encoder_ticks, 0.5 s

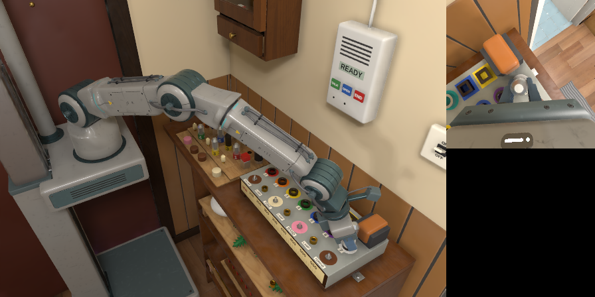R joints 57 68 0 48 17 43 -39, 519 -631 90, 37 -20 -91, -49 -87 0, 25. Torso joints 580. Base. Camera 39 -954 776, 34 71 -61, 88 -46 -5
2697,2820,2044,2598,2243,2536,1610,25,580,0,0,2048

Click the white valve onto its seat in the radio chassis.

2695,2825,2040,2579,2240,2559,1618,38,581,0,0,2048
